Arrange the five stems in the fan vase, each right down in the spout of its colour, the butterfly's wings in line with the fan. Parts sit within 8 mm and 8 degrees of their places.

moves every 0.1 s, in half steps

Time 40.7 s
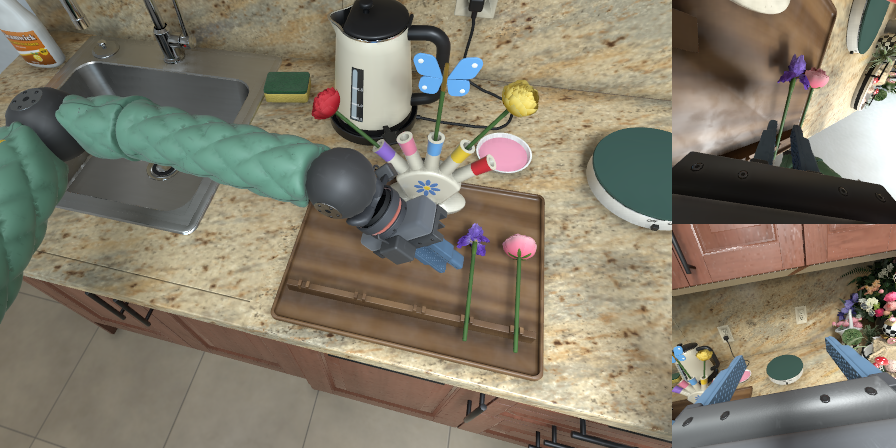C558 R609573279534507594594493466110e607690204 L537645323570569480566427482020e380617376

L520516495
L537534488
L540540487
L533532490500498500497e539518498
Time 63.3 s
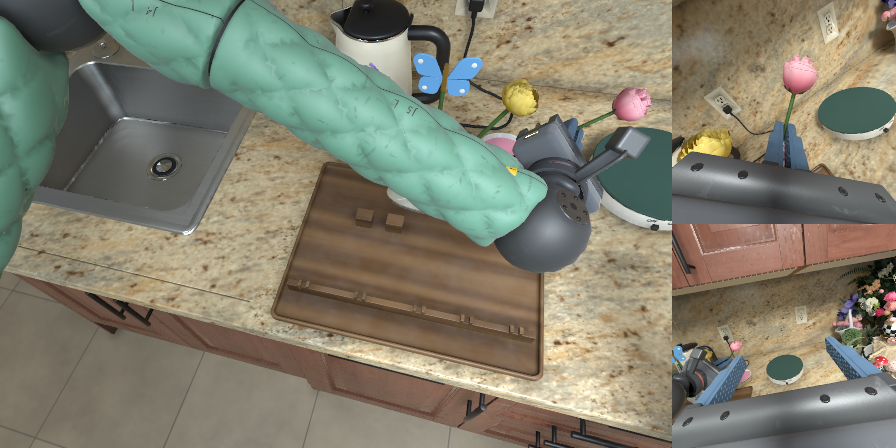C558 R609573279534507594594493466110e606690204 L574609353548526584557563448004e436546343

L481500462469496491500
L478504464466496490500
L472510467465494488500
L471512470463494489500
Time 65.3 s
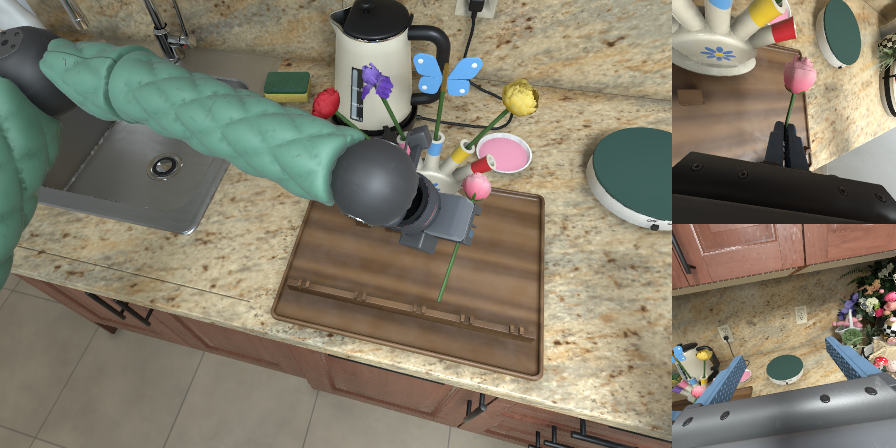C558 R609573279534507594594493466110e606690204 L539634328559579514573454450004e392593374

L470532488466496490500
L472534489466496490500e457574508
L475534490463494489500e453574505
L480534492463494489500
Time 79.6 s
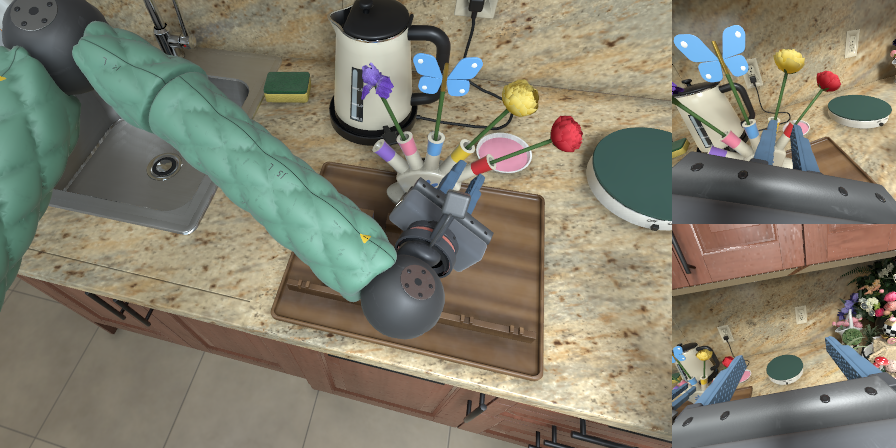C558 R609573279534507594594493466110e606690204 L539617344549513586579536450020e413577366

L436488503494492465500
L440492510494492465500
L441492516493492463500
L444494522493492463500
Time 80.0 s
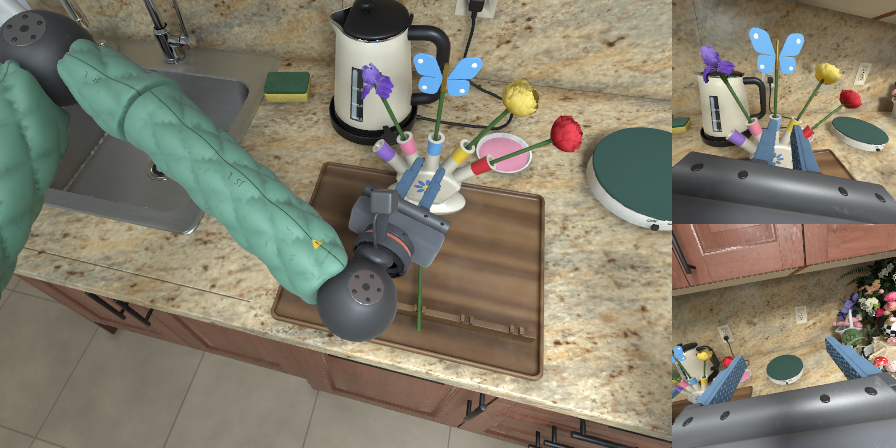C558 R609573279534507594594493466110e606690204 L526616346547506588588511453020e402585371

L449494523494492465500
L456496524492492466500
L461496524494492465500
L468496525494494465500e472542507
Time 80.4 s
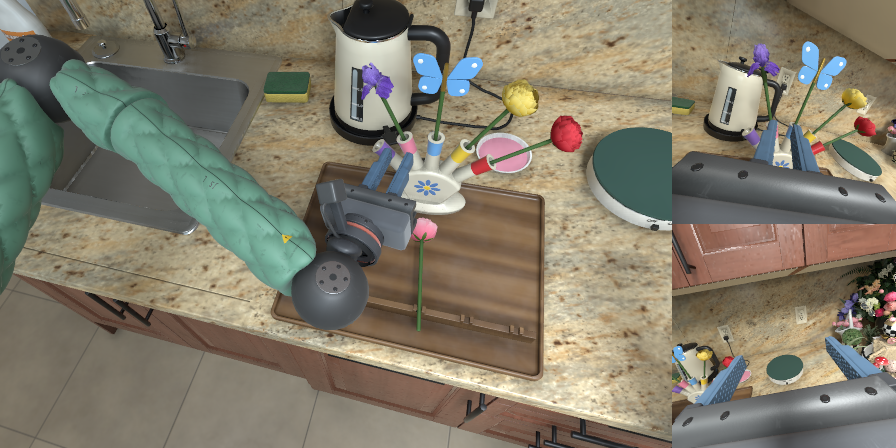C558 R609573279534507594594493466110e606690204 L517615352542499591590485458020e393595374

L476496523494494465500
L486496521495494473500
L493498517496496479500
L496496509
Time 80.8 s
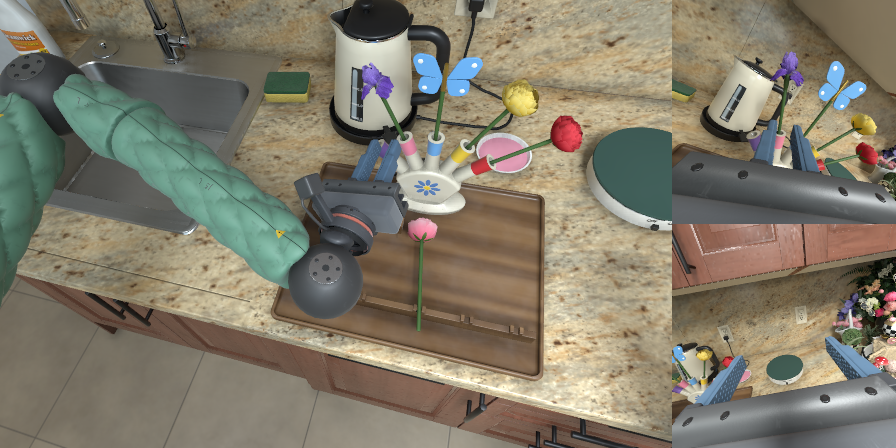C558 R609573279534507594594493466110e606690204 L514615357538495592586465462020e389602375

hold
L496496497500498500500
hold
L499498498500500500500
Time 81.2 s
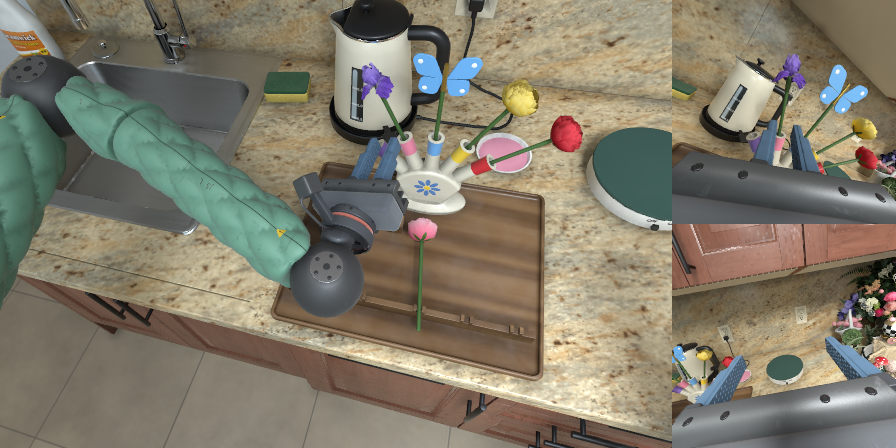C558 R609573279534507594594493466110e606690204 L514615357537495593586463463020e389603375

L500498504
L507496528
L514496551499500498500
L518496554
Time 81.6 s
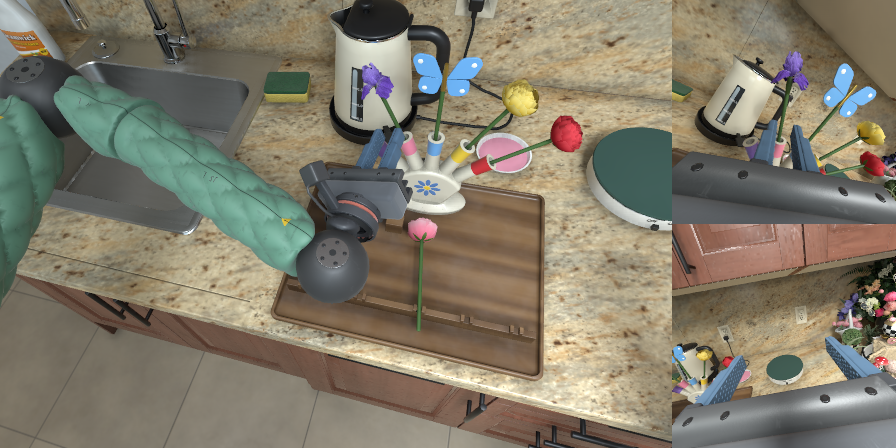C558 R609573279534507594594493466110e606690204 L516615363538495593585463463020e388603375

L516494546500500500497
L512492528500500500496
L506494513
L502496504502502499497
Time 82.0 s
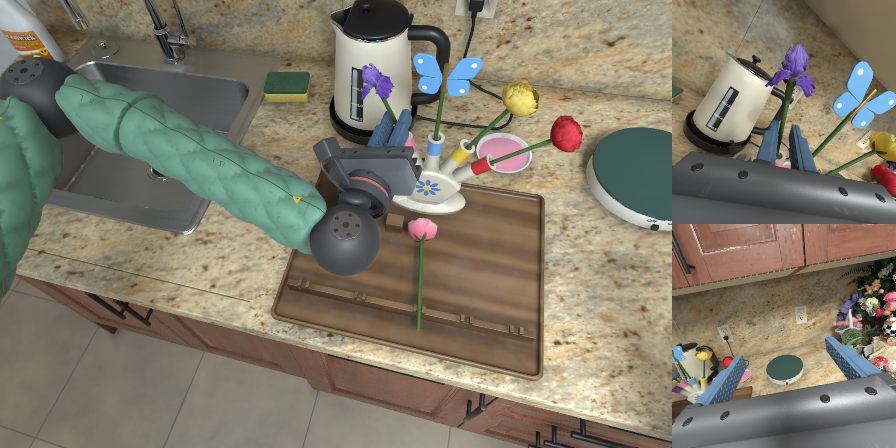C558 R609573279534507594594493466110e606690204 L520614370538495593585463464016e387604375

hold
L495496498500500500500
L496496497500500500497
Le506498499
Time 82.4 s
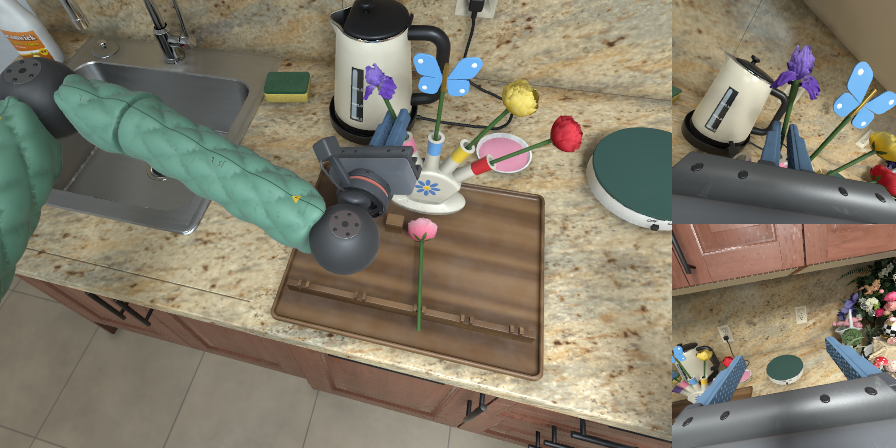C558 R609573279534507594594493466110e606690204 L519614370538495592585463463010e387604375

L497498499500500500497
hold
hold
hold
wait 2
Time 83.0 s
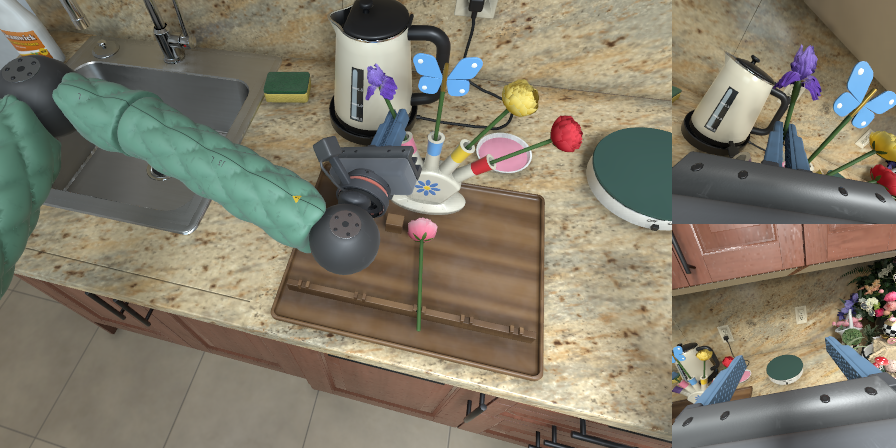C558 R609573279534507594594493466110e606690204 L519614370538495592585463463005e387603375

L495490498
L491480500
L485466501
L481454503
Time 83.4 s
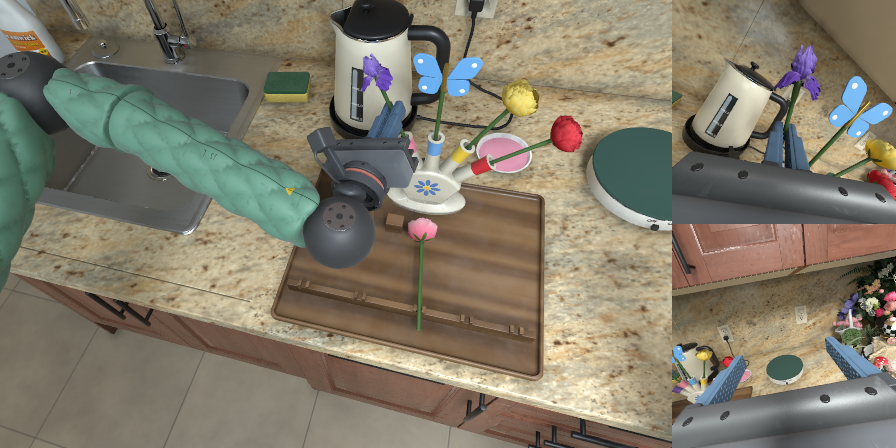C558 R609573279534507594594493466110e606690204 L518610370538495592585463463005e385601375

L479446502500500500497
L477440503
L477446503e482476496
L479452504500500500508e482474496
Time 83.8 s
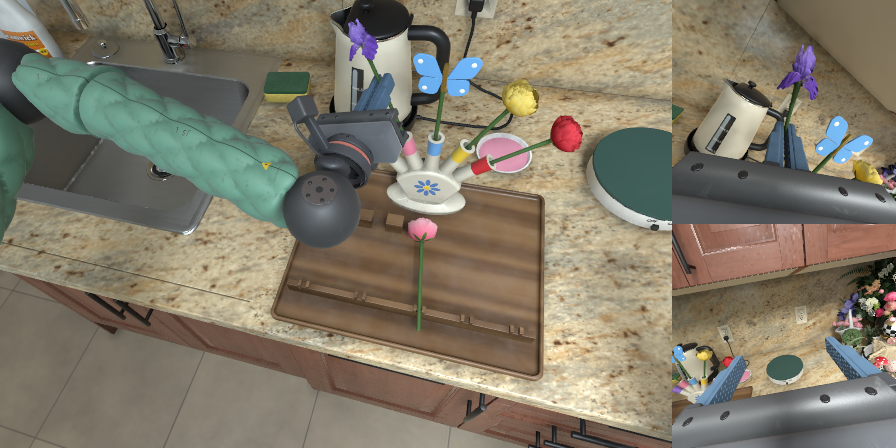C558 R609573279534507594594493466110e606690204 L513598371538495592585463463003e379595374

L481470503497498499500
L481488503491496500508
L479498504483490502500
L478504505473486505500
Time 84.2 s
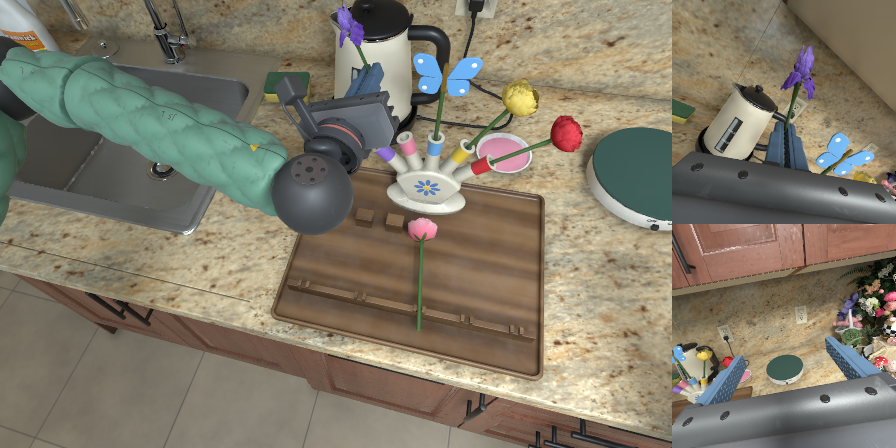C558 R609573279534507594594493466110e606690204 L510596372534504594587461471003e377593374

L473512505470484504500
L465518506470482499500
L454528510479482488500
L445534512487484478500
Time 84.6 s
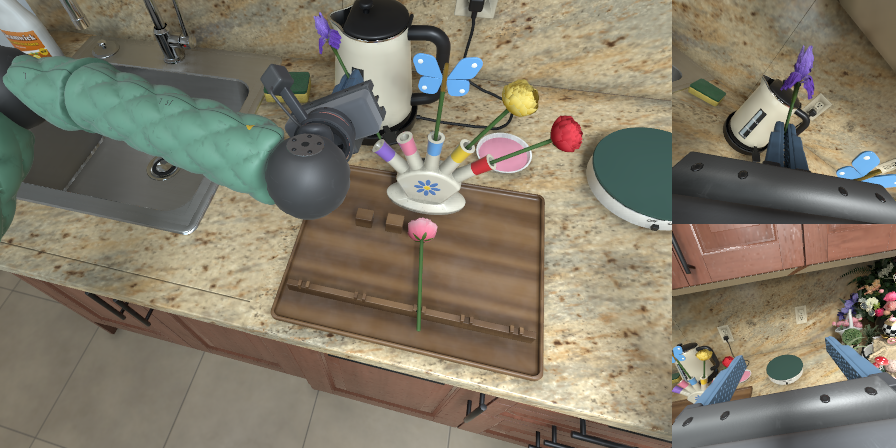C558 R609573279534507594594493466110e606690204 L502602375522521595588453490003e376598375

L451532509500490473500
L463524507510496470500
L477518503517500471500
L483514502520502472500
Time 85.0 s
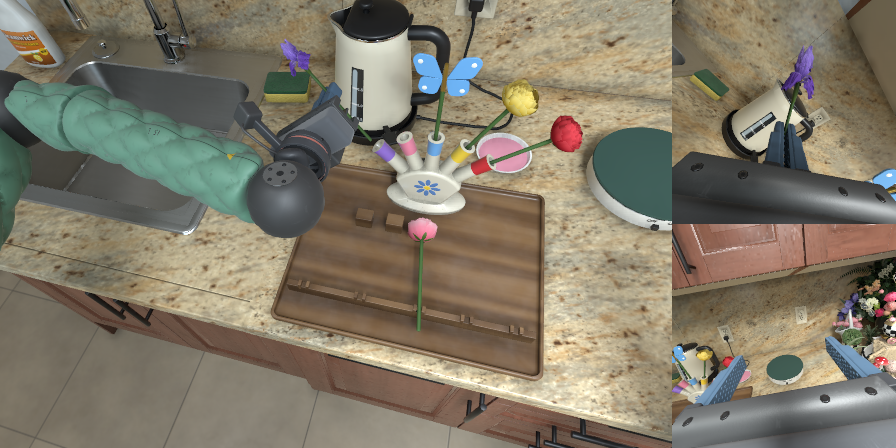C558 R609573279534507594594493466110e606690204 L495607376524510597576436488003e369608375

L489510501516504479500
L493510499511504486500e490516498
Le497506499
hold
